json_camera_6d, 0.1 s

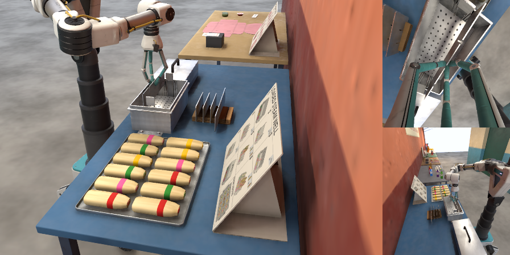R -155 -185 1444, -1 87 49, -98 -11 19, 0, tips 0 -6 199, 4 3 199, -4 3 199. Base. Camera 689, -1 -87 -49
{"arm": {"position": [-0.155, -0.185, 1.444], "rotation": [-0.219, 0.474, -0.853, -0.976, -0.112, 0.188], "gripper": 0.000, "thumb": [0.000, -0.006, 0.199], "index": [0.004, 0.003, 0.199], "middle": [-0.004, 0.003, 0.199]}, "base": [0.000, 0.000, 0.000]}

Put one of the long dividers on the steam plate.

{"arm": {"position": [-0.155, -0.165, 1.456], "rotation": [-0.219, 0.466, -0.857, -0.976, -0.116, 0.186], "gripper": 0.018, "thumb": [0.000, 0.010, 0.192], "index": [-0.015, -0.009, 0.190], "middle": [0.014, -0.008, 0.190]}, "base": [0.000, 0.000, 0.000]}
